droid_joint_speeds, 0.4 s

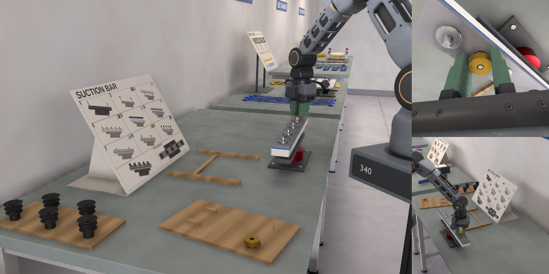R joints 90 33 101 0 46 83, 61 -468 133, 0 0 -100, -11 99 0, 28. Torso joints 541. Base. Camera 927 611 416, -41 -87 -27, -91 42 0

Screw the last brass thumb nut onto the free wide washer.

[0.00, 0.00, 0.00, 0.00, 0.00, 0.00, 0.57, 0.000, 0.000, 0.000, 0.000]
